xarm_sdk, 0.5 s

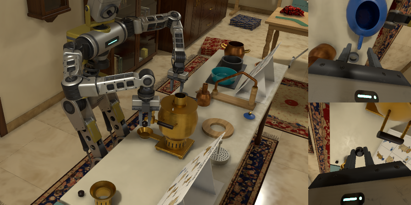R 490 -302 233, 3 -4 -100, 86 52 0, 24. L 378 258 94, -1 1 -100, -100 -2 1, 48. Base. Camera 1059 -1326 1056, -39 76 -52, 87 49 5
right.set_servo_cartesian([490.2, -302.0, 233.2, 179.8, 2.5, 121.0])
right.set_gripper_position(184)
left.set_servo_cartesian([378.0, 258.3, 94.2, 179.7, 0.4, -88.7])
left.set_gripper_position(370)
base.move(0.0, 0.0, 0.0)

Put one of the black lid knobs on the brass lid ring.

right.set_servo_cartesian([536.7, -207.3, 298.9, 180.1, 1.4, 157.9])
right.set_gripper_position(0)
left.set_servo_cartesian([378.0, 258.2, 94.0, 179.6, 0.3, -88.7])
base.move(-0.2, 0.0, 0.0)
